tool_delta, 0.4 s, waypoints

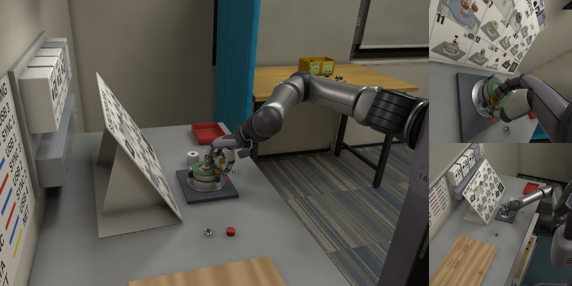R 28 470 822, -11 99 8, -81 -13 57, 25, tips 12 20 104, 20 59 105, 6 56 105, -9 34 56. Base. Camera 546, 2 43 90, 100 -4 0

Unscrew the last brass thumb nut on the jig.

R498502503502499500488t500507500i500493500m499492500r500500500 B500500500
